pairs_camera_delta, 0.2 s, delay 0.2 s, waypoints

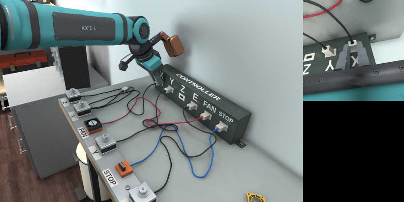R 22 -80 821, 35 61 71, -56 -47 68, 17. Camera 439, 5 -84 -55

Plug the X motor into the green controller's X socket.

position x=+0 y=+0 z=+0 rotation rx=+0.0 ry=+0.2 rz=-0.1 grip=+13
